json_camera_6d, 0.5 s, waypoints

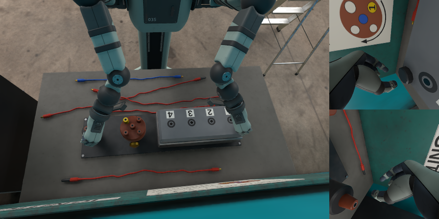R -279 102 646, -69 32 65, 8 93 -37, 14, tips 12 20 105, 13 58 106, 5 36 62, -9 34 55. L 312 71 706, 58 24 77, -9 -93 36, 15, tips 13 -20 105, 12 -58 106, 6 -37 62, -8 -34 55. Base. Camera 829, 7 -37 -92
{"right": {"position": [-0.279, 0.102, 0.646], "rotation": [0.721, 0.205, 0.662, 0.076, 0.926, -0.370], "gripper": 0.014, "thumb": [0.012, 0.020, 0.105], "index": [0.013, 0.058, 0.106], "middle": [0.005, 0.036, 0.062], "ring": [-0.009, 0.034, 0.055]}, "left": {"position": [0.312, 0.071, 0.706], "rotation": [-0.806, 0.281, 0.520, -0.092, -0.929, 0.360], "gripper": 0.015, "thumb": [0.013, -0.020, 0.105], "index": [0.012, -0.058, 0.106], "middle": [0.006, -0.037, 0.062], "ring": [-0.008, -0.034, 0.055]}, "base": [0.000, 0.000, 0.000]}

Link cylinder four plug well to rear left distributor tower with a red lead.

{"right": {"position": [-0.280, 0.101, 0.646], "rotation": [0.721, 0.205, 0.662, 0.076, 0.926, -0.370], "gripper": 0.014, "thumb": [0.013, 0.020, 0.105], "index": [0.013, 0.059, 0.106], "middle": [0.005, 0.036, 0.062], "ring": [-0.009, 0.034, 0.055]}, "left": {"position": [0.311, 0.069, 0.705], "rotation": [-0.807, 0.282, 0.519, -0.092, -0.928, 0.361], "gripper": 0.014, "thumb": [0.013, -0.020, 0.105], "index": [0.012, -0.057, 0.106], "middle": [0.005, -0.037, 0.062], "ring": [-0.008, -0.034, 0.055]}, "base": [0.090, -0.069, 0.001]}
